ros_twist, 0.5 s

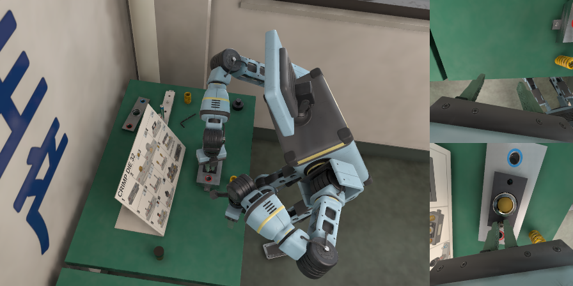R 462 18 905, 0 0 -100, -99 -11 0, 11. L 422 278 975, 0 1 -100, -55 -83 -1, 70. Base. Camera 679 842 2260, -16 -57 -81, -98 18 6

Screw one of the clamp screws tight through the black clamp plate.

right_twist: {linear: {x: 0.000, y: 0.000, z: 0.000}, angular: {x: 0.00, y: 0.00, z: 0.28}}
right_gripper: {position: 0.026}
left_twist: {linear: {x: 0.000, y: 0.000, z: 0.000}, angular: {x: 0.00, y: 0.00, z: 0.00}}
left_gripper: {position: 0.070}
cmd_vel: {linear: {x: 0.000, y: 0.000}, angular: {z: 0.000}}
